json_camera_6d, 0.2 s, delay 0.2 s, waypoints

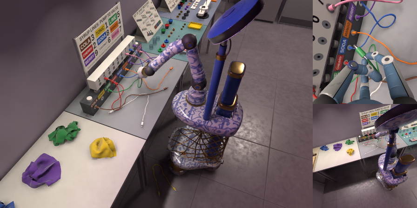R -133 -237 1788, -35 -5 93, 52 82 24, 17, tips 0 27 101, 10 6 146, -10 5 147. Base. Camera 2169, -1 -67 -74
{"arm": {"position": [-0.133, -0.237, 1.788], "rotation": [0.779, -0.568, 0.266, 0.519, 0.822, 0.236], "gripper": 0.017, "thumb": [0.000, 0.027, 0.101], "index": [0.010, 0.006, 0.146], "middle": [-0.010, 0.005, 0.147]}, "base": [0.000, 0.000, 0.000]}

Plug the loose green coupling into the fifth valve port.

{"arm": {"position": [-0.208, -0.299, 1.793], "rotation": [0.423, -0.811, 0.404, 0.763, 0.559, 0.324], "gripper": 0.003, "thumb": [0.000, 0.028, 0.101], "index": [0.001, 0.004, 0.142], "middle": [-0.001, 0.004, 0.142]}, "base": [0.000, 0.000, 0.000]}
